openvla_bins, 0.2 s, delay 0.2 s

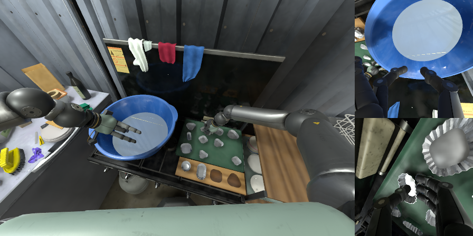R 225 89 907, -16 37 91, 46 85 -26, 10, tips 0 -15 145, 23 13 146, 0 13 146, -23 13 146. L -266 44 577, 26 23 94, -84 -42 34, 27, tips 0 23 145, 23 -102 129, 0 -21 146, -23 -103 129. Base. Head -2 50. Camera 1478, 0 -64 -77

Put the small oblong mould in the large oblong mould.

128 128 128 128 128 128 0 128 131 128 128 125 127 128 125 127 128 125 128 128 128 128 128 128 128 54 128 128 128 128 128 128 128 128 128 128 128 128 128 128 128 128 128
